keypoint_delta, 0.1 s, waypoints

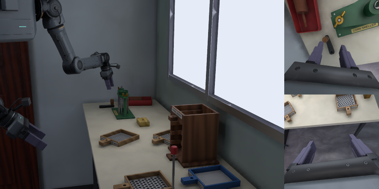R -362 418 1042, 70 67 25, 34 0 -94, 94. L -222 444 2115, 19 97 13, -25 18 -95, 46. Base. Camera 1408, 0 23 97, 100 0 0

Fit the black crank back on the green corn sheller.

R500501500 L441542510540491499503497505 B500499500
